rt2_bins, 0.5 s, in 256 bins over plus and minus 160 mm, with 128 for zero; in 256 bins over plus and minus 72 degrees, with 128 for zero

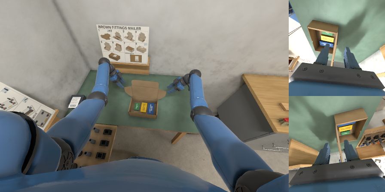R 669 -111 224, -4 63 -78, -100 -1 4, 43. L 666 271 231, -3 -44 -90, 100 1 -4, 44. Base. Head 8 55. Camera 102 10 915, 57 8 -82, 14 -99 0

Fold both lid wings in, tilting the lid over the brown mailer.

0 126 140 113 128 128 127 190 126 119 111 129 128 128 191 128 128 128 128 128
